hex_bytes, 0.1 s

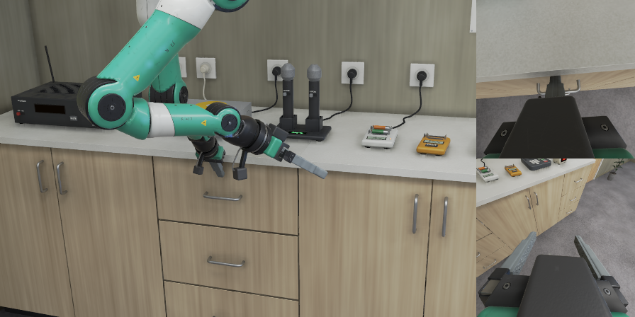R 137 488 1299, 75 57 35, 42 0 -91, 80. L -85 735 1926, 20 78 59, 94 0 -33, 0. Base. Camera 916, -1 34 94, 100 4 0

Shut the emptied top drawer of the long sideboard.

8008008008008008000007787FF76C800800800AFF800800800
